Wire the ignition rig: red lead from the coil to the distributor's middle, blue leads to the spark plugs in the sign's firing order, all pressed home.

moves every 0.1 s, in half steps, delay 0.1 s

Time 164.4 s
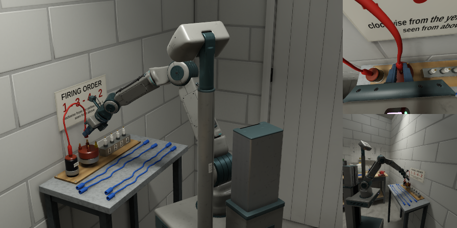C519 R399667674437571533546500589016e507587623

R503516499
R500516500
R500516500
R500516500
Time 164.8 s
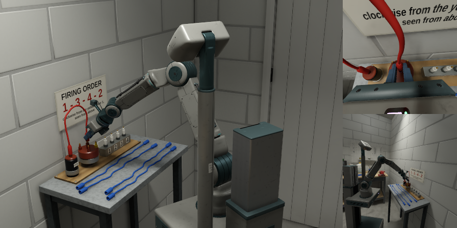C519 R399671674437570533546500589016e505587623

R500516500
R500518500
R500524500501500498500
R500528500
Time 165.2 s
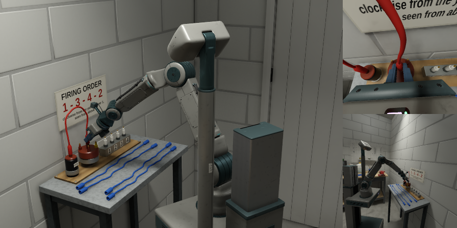C519 R399674674436569534546499589016e504587622

R500534500
R499542502
R502540501
R502542501
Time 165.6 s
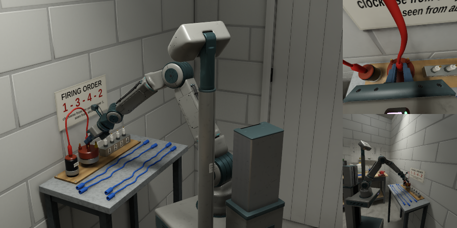C519 R399675674435568535546499589016e502588621

R502540501
R501530503
R501516503
R499506502
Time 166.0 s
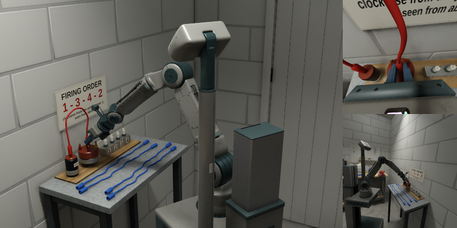C519 R399675674435568534546499589016e503588621

R500498500
R500496500
hold
hold
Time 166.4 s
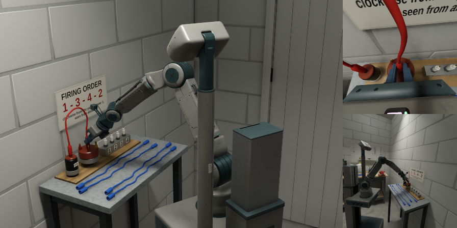C519 R399675674437570534546499589016e503588622

R502496501500500500510
R502496501500500500509
hold
R500502500
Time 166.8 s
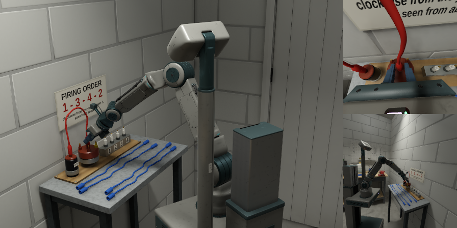C519 R399674674437570534546499589025e504588623

R509496496
R526486487
R551476481502496497500
R573474482504490489500e574474499
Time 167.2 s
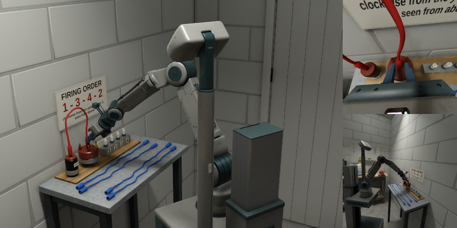C519 R405672671438571533545498589025e509585620

R577486503507482476500
R566508534510470462500
R550524552513462454500
R547530562515460451500
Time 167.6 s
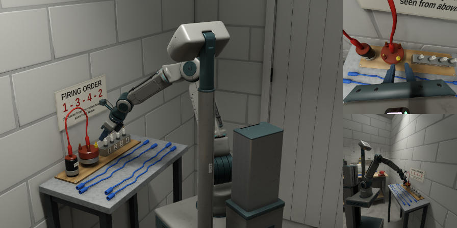C519 R420673676452583528524482595025e520585630

R547528562515460451500
R547528562515460451500
R548528565516460452500
R548526565516460452500
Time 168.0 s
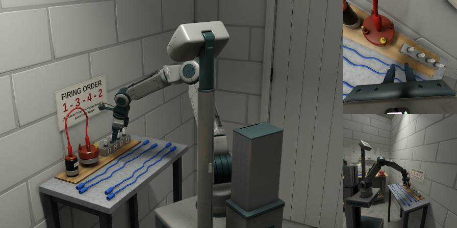C519 R430679690477593527486469594025e518592641

R546524564517462450500
R545524566517462450500
R547524567516462452500
R549522568516462452500
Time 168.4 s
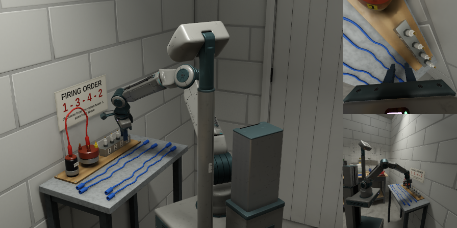C519 R441684704503593535448471581025e512599647

R546520568516460452500
R542520566516460452500e476530521
R540518563515464453500e480528518
R535516555514470460500
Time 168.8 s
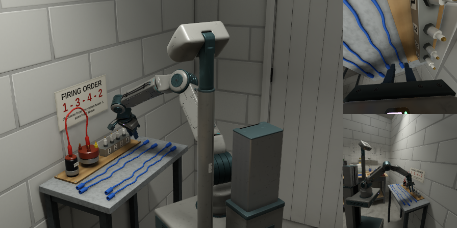C519 R451688719524584549420488559025e507605652

R527512541511476469500
R518508529507484481500
R511504518504490489500
hold
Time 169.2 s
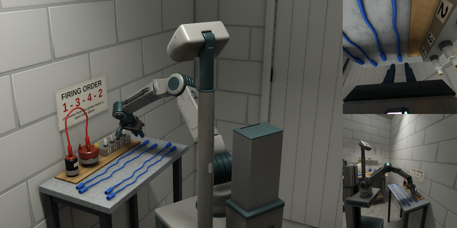C519 R455690726531576557412500547025e505608653

hold
hold
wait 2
R511516518
R519534534
